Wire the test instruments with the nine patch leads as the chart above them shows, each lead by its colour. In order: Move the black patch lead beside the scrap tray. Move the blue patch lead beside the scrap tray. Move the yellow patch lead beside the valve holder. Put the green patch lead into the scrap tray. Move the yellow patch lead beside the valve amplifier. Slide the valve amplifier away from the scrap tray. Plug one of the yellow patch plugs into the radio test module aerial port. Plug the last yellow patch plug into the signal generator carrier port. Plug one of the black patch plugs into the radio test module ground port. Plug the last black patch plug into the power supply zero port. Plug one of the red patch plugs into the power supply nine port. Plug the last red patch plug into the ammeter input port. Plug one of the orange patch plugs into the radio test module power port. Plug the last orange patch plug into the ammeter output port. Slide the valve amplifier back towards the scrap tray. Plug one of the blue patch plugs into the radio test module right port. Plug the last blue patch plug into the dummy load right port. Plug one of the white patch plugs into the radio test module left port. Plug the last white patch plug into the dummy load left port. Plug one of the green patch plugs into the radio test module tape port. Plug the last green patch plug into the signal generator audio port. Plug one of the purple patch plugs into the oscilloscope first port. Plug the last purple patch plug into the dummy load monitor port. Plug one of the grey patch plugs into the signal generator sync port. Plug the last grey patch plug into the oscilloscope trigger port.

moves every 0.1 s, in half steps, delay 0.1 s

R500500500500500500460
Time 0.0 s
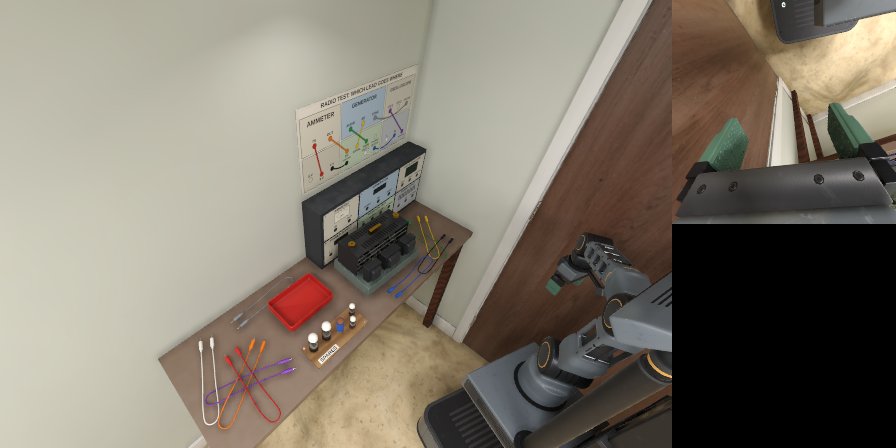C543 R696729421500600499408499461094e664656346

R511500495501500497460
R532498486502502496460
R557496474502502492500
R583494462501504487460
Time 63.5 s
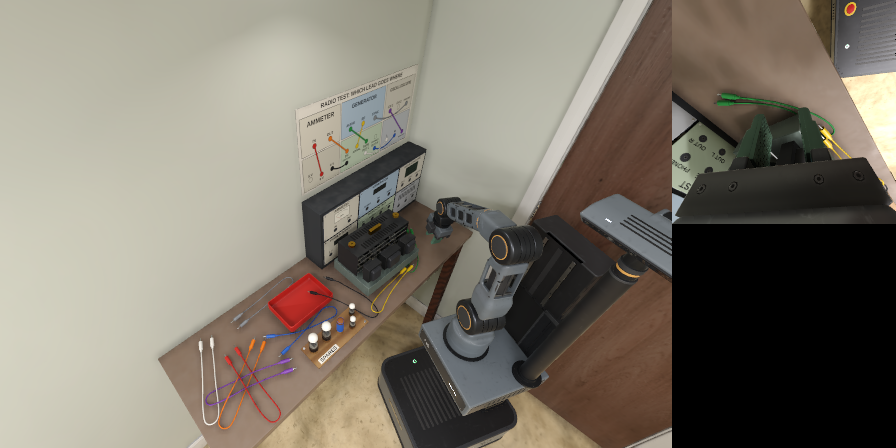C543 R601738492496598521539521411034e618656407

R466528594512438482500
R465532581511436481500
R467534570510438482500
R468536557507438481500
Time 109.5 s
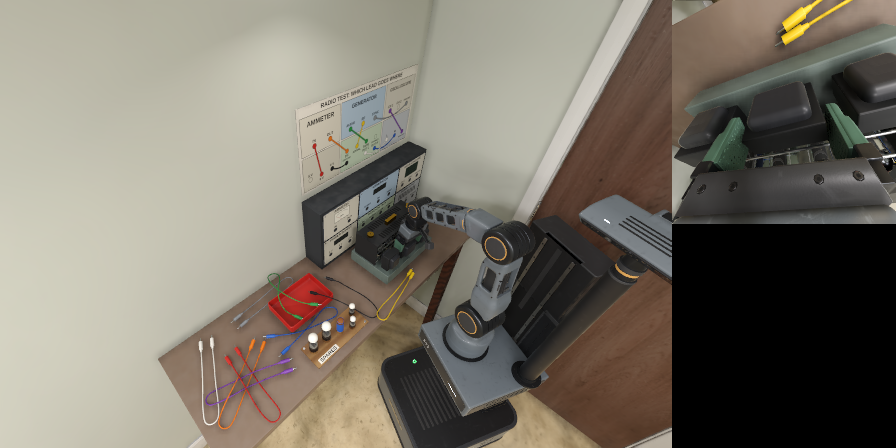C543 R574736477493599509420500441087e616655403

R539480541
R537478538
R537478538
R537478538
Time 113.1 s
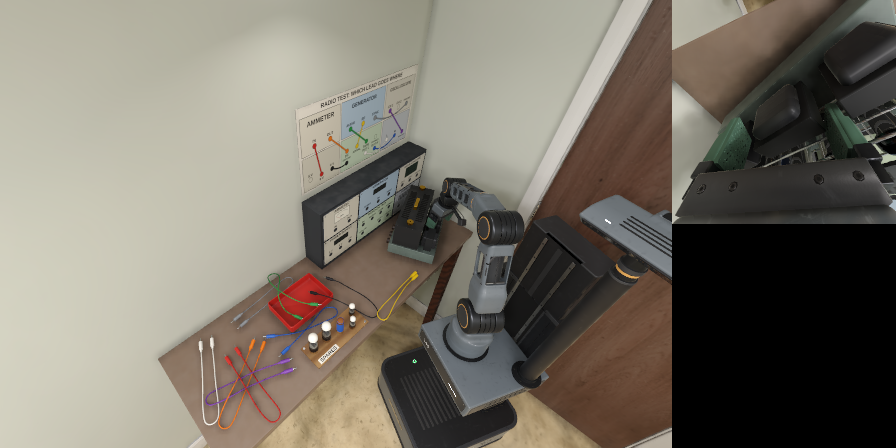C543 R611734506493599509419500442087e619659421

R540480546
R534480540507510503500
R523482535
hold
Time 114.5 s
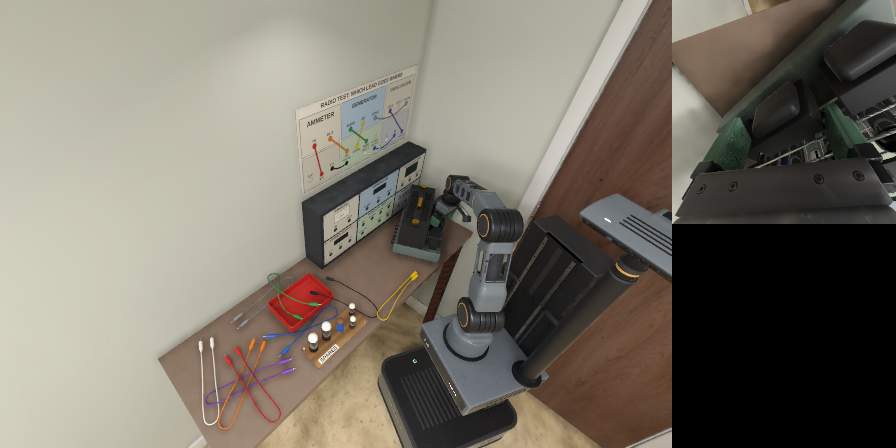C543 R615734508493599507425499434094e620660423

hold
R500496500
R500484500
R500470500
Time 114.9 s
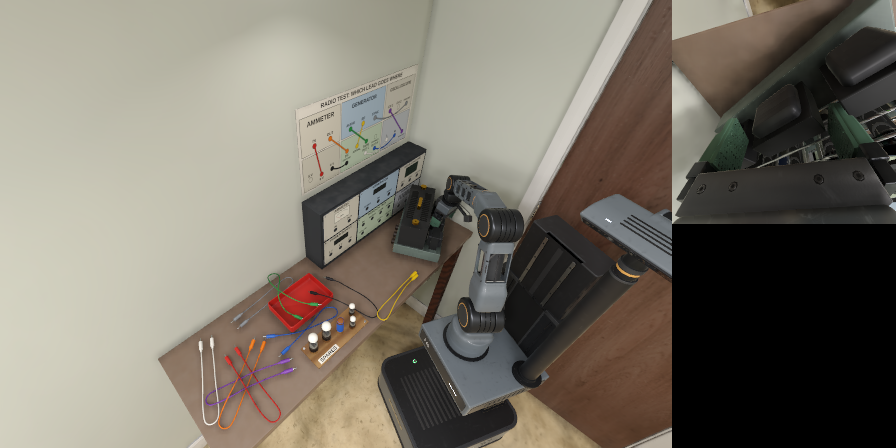C543 R615733508492599507426499432094e619660423

R500454500
R502444499
R502436499
R502436499
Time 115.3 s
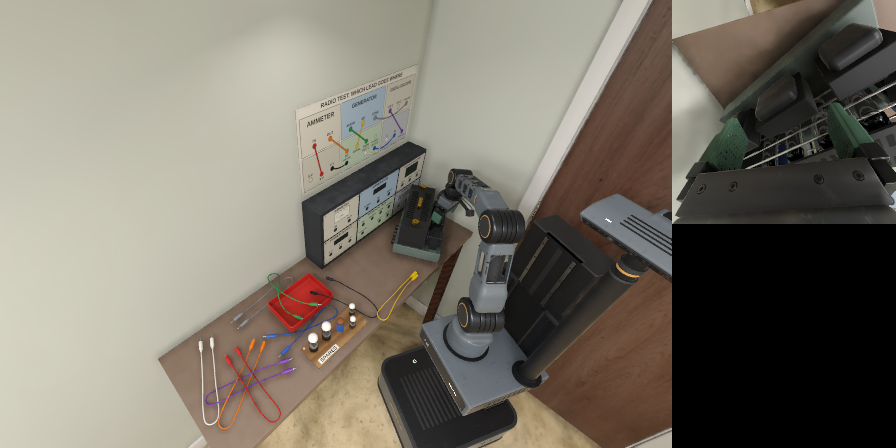C543 R614725508492599507426499432094e619659421

R500458500
hold
hold
hold
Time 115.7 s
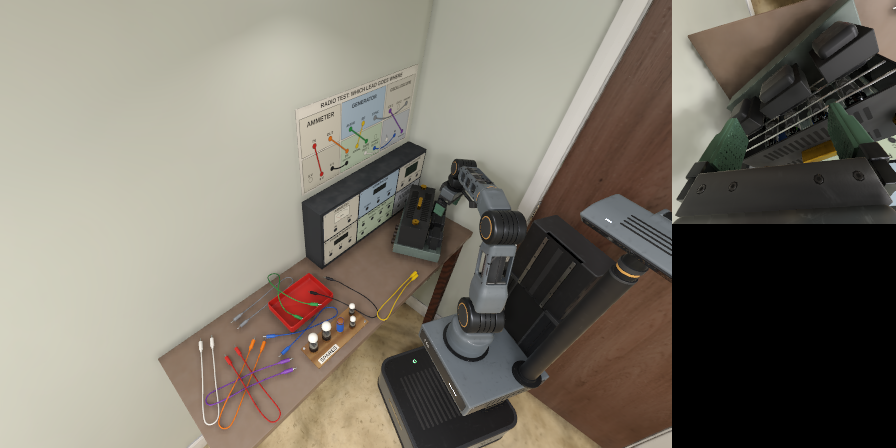C543 R615716508492599507426499432094e620659420

R499496477497492492460
R496492447496482483460
R486494409497470473460
R476502387494460466500
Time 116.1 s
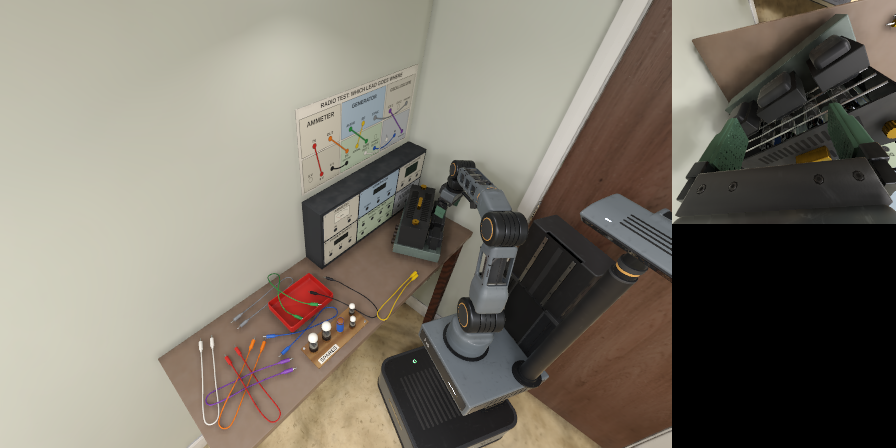C543 R614715501500600505433504426088e619656411

R464510373494454461460
R459518372492450459467
R460528381494448458500
R463536397496448457500
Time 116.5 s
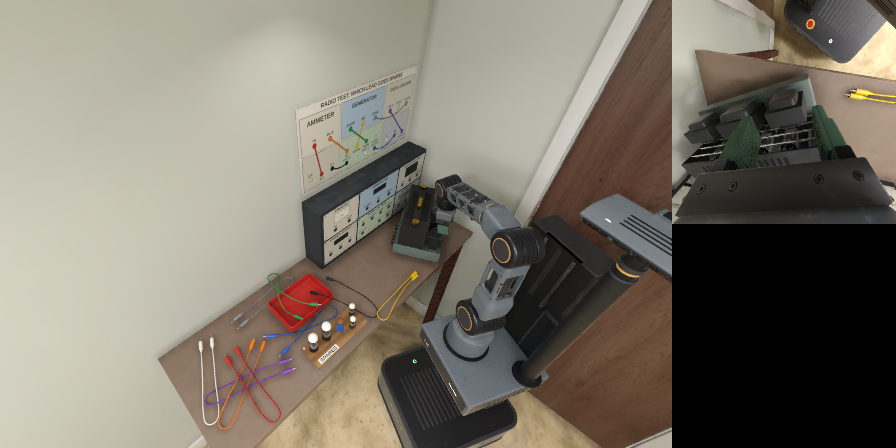C543 R607717478523597505459514410057e620655395

R463546429499448458500
R457552461500448460500
R448562484499446462500
R441566491499444462500
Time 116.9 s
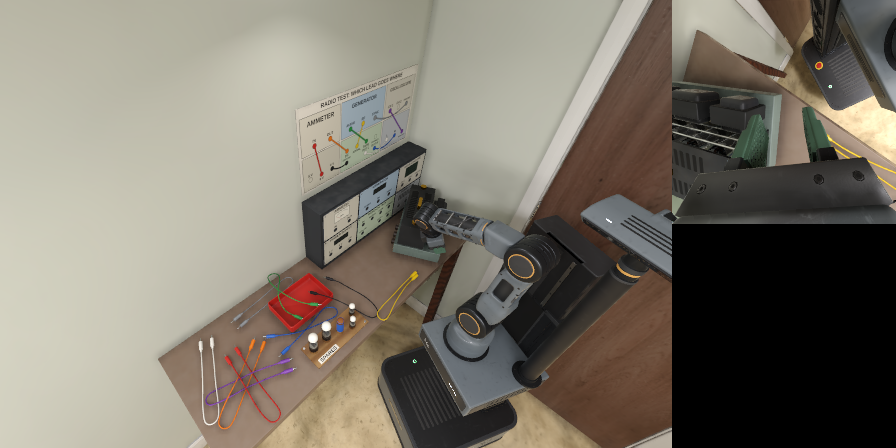C543 R599726463547586518501519402042e625656390

R437566481499444462500
R440566470500446464500
R451568465500448467500
R463570469498452468500
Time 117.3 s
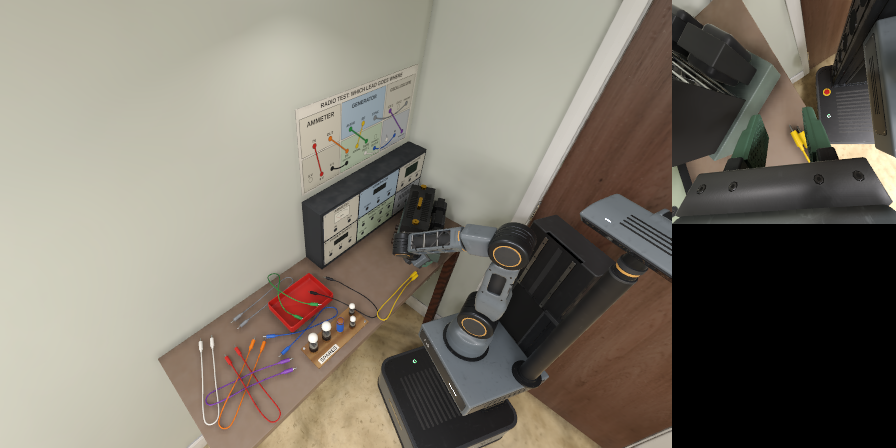C543 R586741458558570542548511413042e612656401

R478562481498464475500
R490546492499476484500
R499526498499488491500
hold
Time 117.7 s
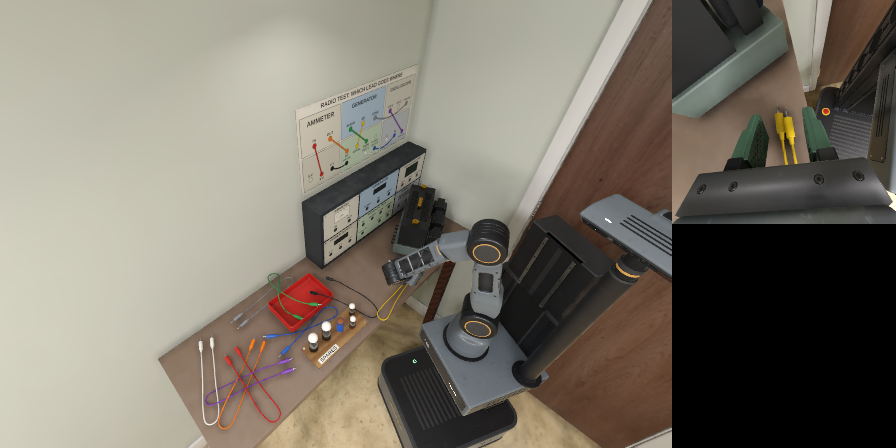C543 R582752455558561554568501427042e603657404

R500500500
hold
R499500498500500500470
R498500497
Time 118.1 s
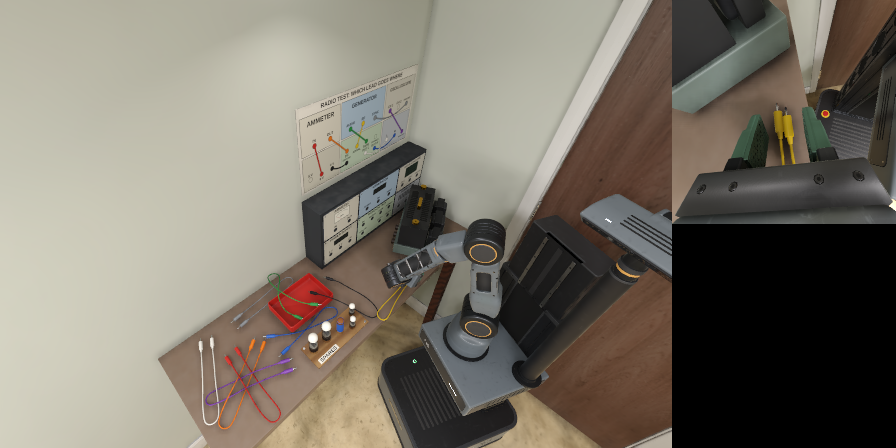C543 R582753454558560555569500428042e602658405

R496500493
R492500491500498500500
R491502489
R493502490
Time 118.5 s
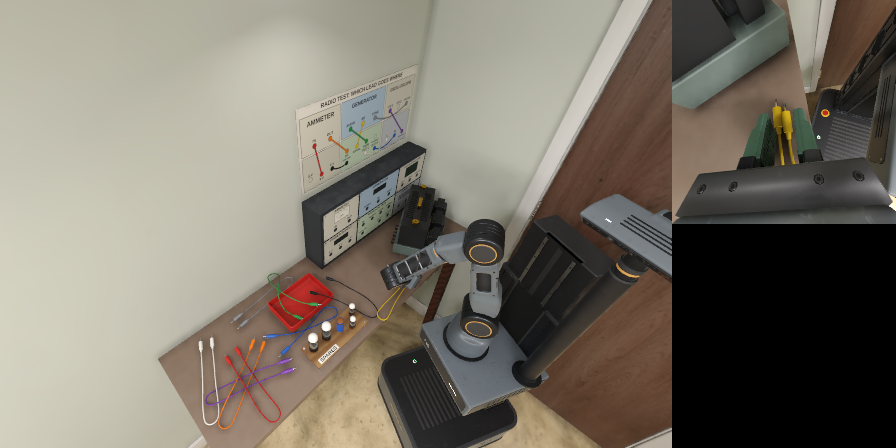C543 R580753453557560556570500428020e602658404

R493502493
R492502491
R492502491
R492502491
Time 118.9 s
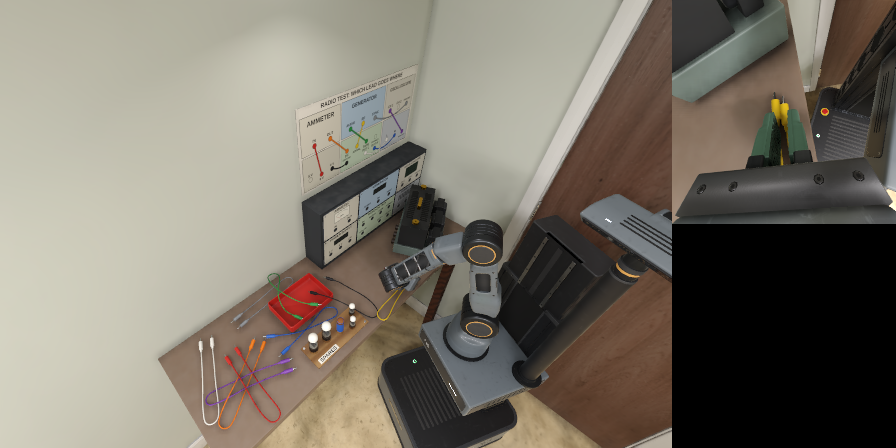C543 R579754451557560556570500428012e600658404

R493504493
R491504494
R494506494
R498508497
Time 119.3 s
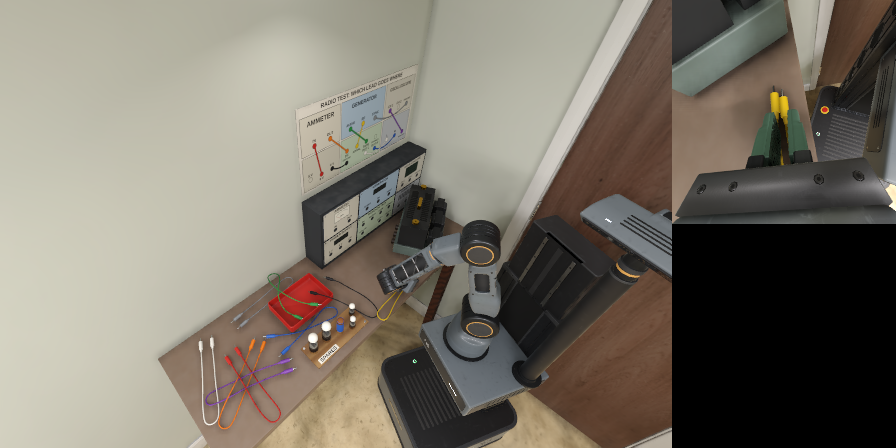C543 R577755450557560556570500428012e599658404

R500510500
R500512500
R500512500
R500512500
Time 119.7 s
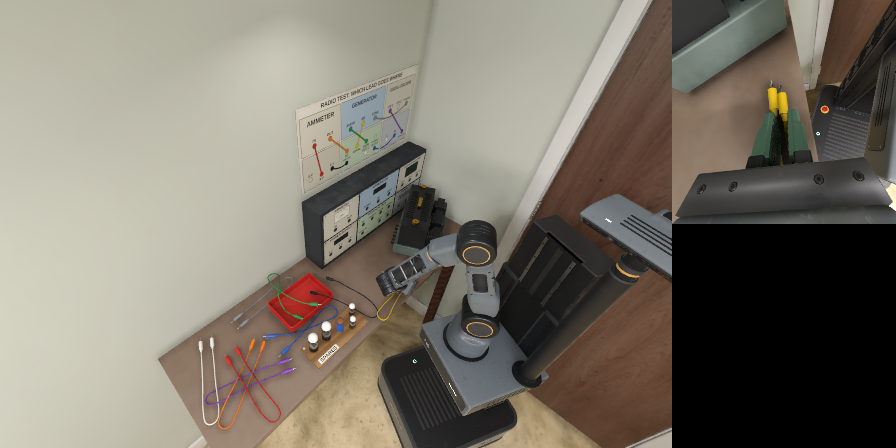C543 R577757449557560556570500428012e597659405

R500500500
hold
hold
hold
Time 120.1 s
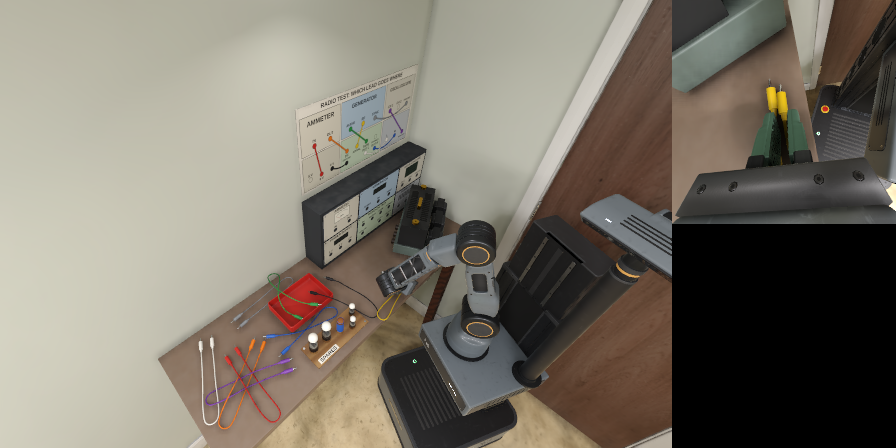C543 R577757449557560556570500428012e597659405

hold
hold
R500500500500500500530
R500498500
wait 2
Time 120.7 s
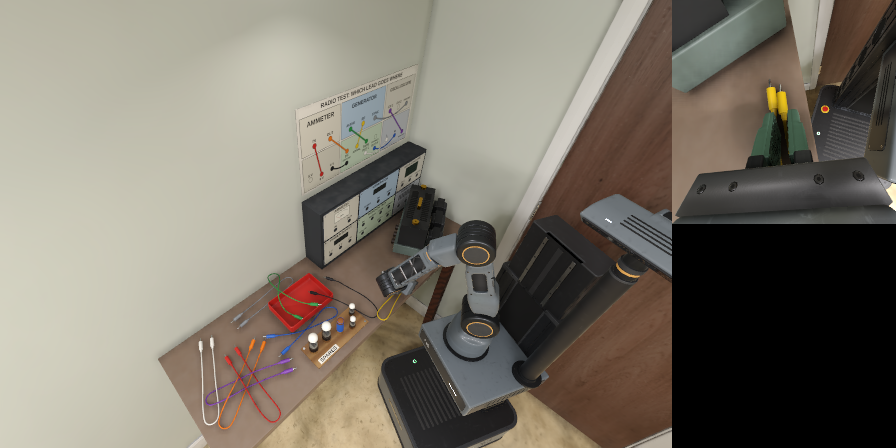C543 R577757449557560556570500428016e597659405

hold
hold
hold
hold
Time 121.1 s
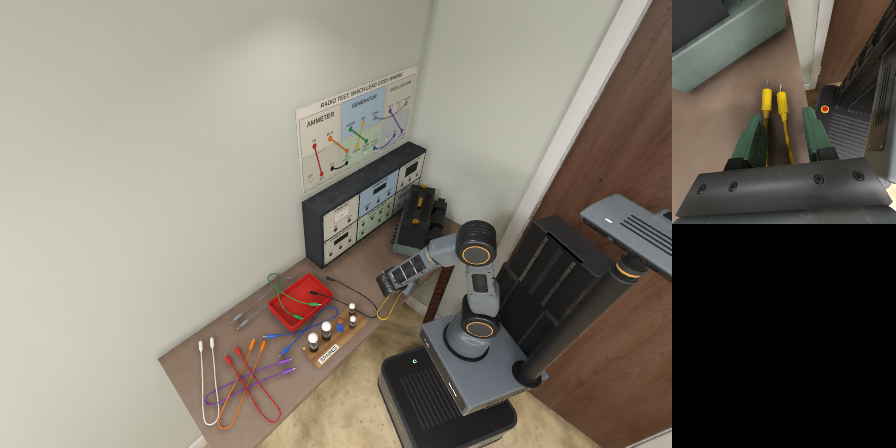C543 R577757449557560556570500428042e597659405

hold
R501502502
R508502509
R515502516
R520500520
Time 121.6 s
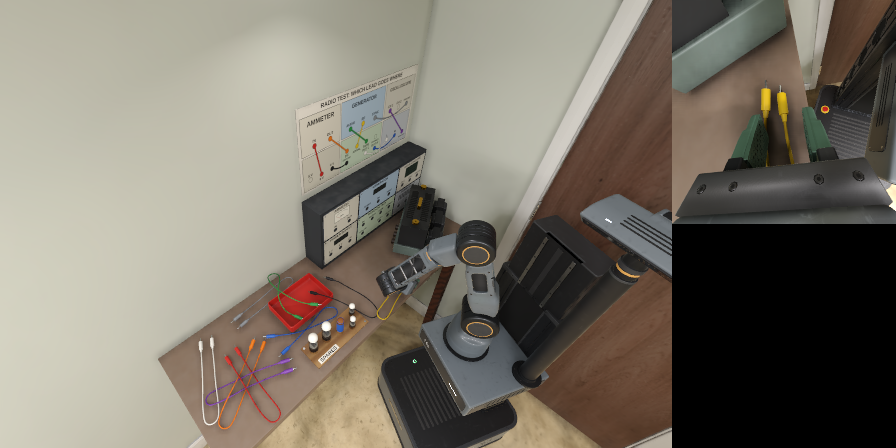C543 R578757450557560556570500428042e598659405

R520500520
R517500515
R512500511
hold
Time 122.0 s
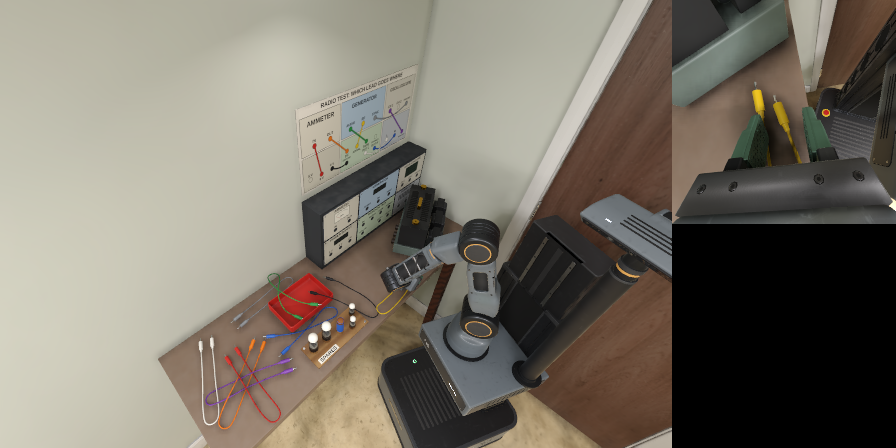C543 R582757454557560556570500428042e599658406

R502500503
hold
hold
hold
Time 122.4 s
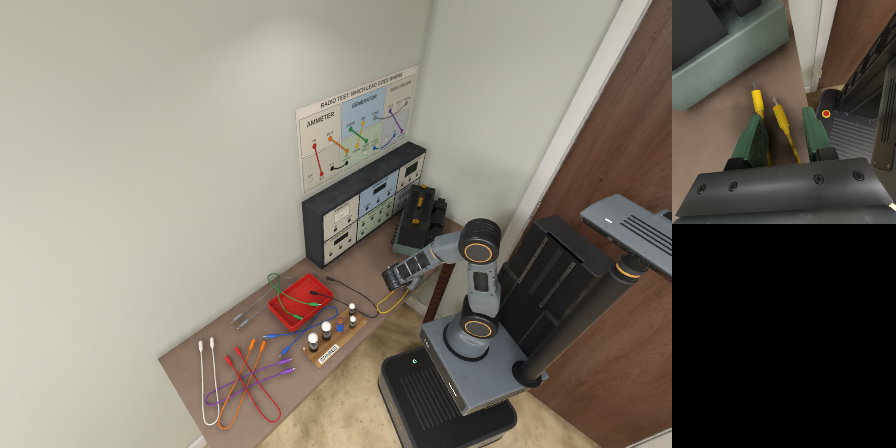C543 R582757455557560556570500428042e600658406

R502498503500490500483
R503494508500480500500
R505490511500474500500
R506488513500470500500
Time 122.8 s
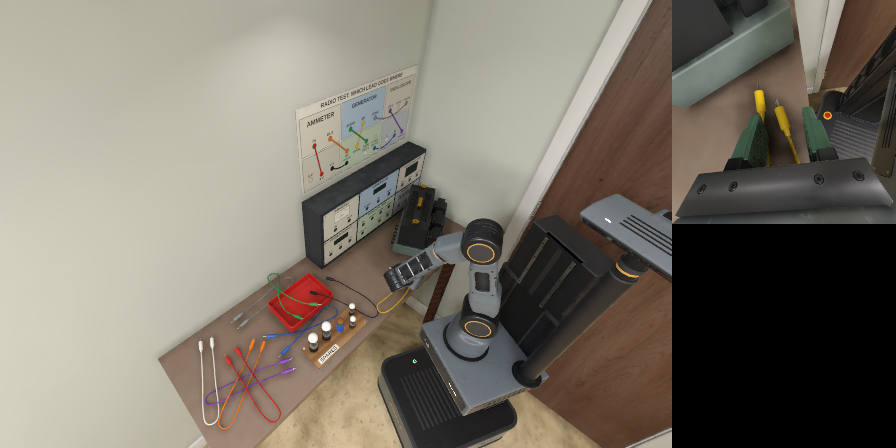C543 R583756455553560560575500433042e602658405

R504490509500476500500
R502494506500486500500
hold
hold
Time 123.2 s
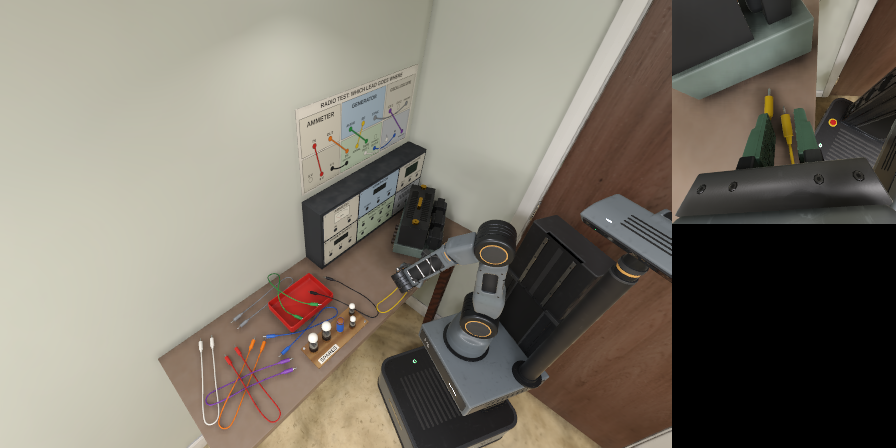C543 R583755457543560567584500446025e608656402

hold
hold
R500504500
R498510501
R498512501
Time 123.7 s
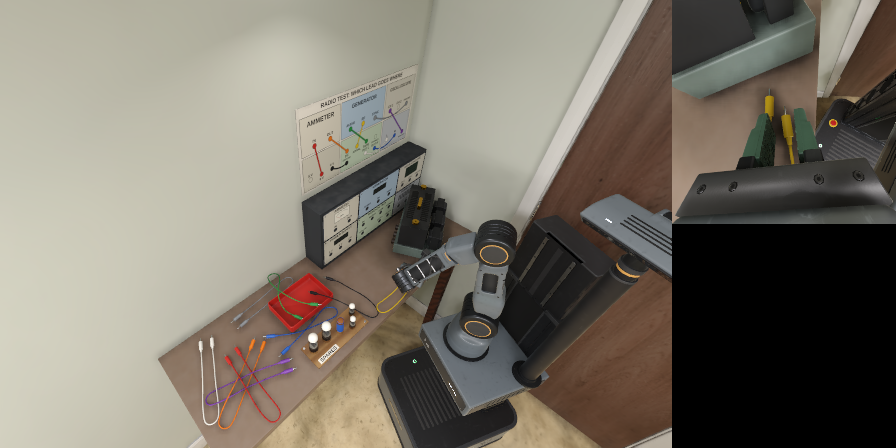C543 R583756458543560567585500447025e607656403

R498512501
R500512500
R500512500
R500500500
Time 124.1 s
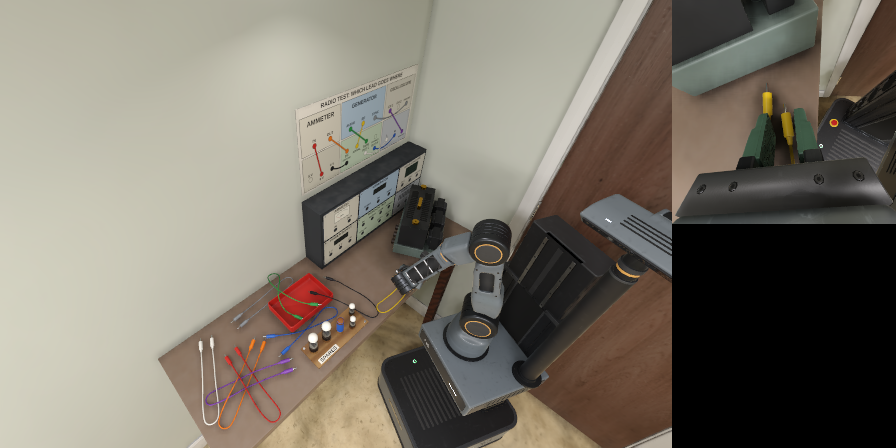C543 R583757458542560568585500447025e605657404

R500498500
hold
hold
hold
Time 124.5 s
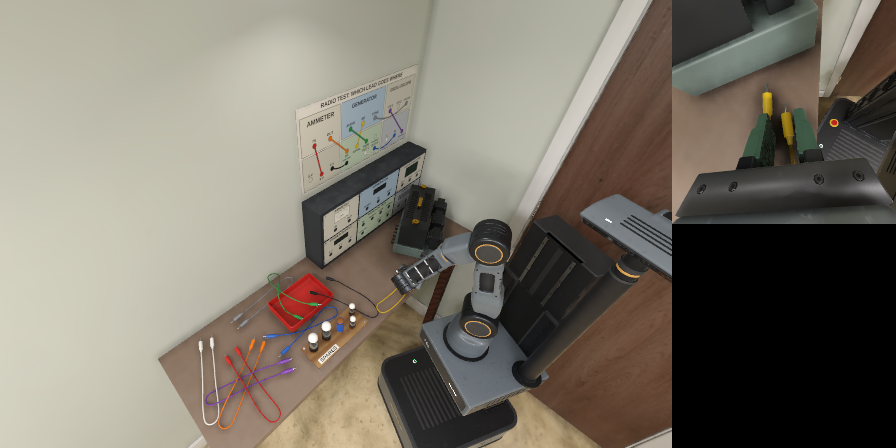C543 R583757458542560568585500447025e605657404

hold
hold
R500500500500500500529
hold
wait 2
